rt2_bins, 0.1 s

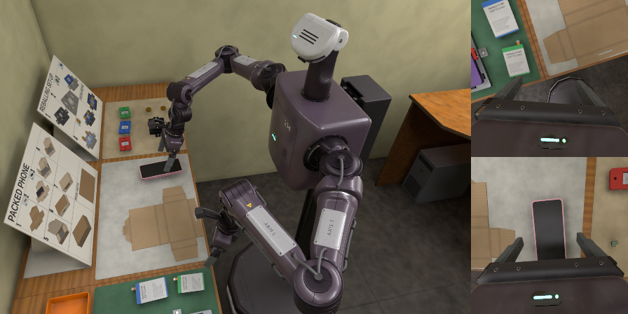R 471 -294 64, 36 3 -93, 7 -100 -1, 110. L 382 146 78, 31 -14 -94, -42 -91 0, 110. Base. Camera 520 741 1006, -23 -70 -67, -96 27 5

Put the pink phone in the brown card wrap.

0 128 128 127 128 128 128 0 128 128 127 128 128 128 0 128 128 128
